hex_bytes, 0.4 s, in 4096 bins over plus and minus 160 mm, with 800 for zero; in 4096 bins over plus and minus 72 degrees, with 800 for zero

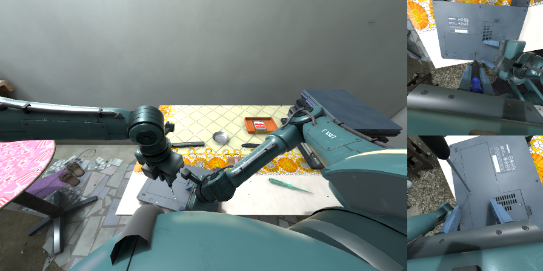R -67 535 200, -55 82 15, 25 -1 97, 66. L -110 383 202, -1 100 0, 91 1 -42, 17. Base. Head -20 45. Camera 574, 0 71 71, 100 0 0

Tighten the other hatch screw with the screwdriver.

8008008008008008006718148258077FB7FE264FFF800800800800800
